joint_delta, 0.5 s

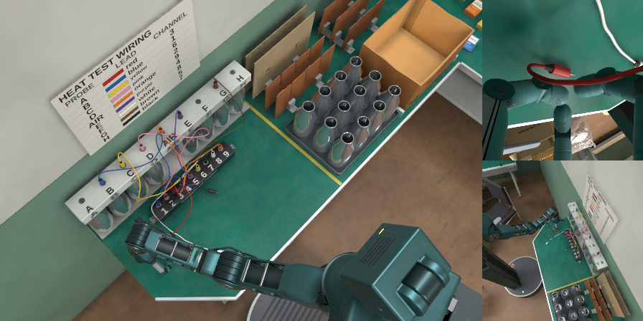R joints -14 42 57 2 -86 170, 545 108 41, -42 -18 -89, -81 -36 45, 13, tips 0 -3 136, 18 10 136, -18 11 136. Torso joints 627. Base. Camera 204 224 1505, 21 -33 -92, -84 -54 1

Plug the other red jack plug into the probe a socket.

R500500500500500500516t500531472i500500500m500500500 B500500500
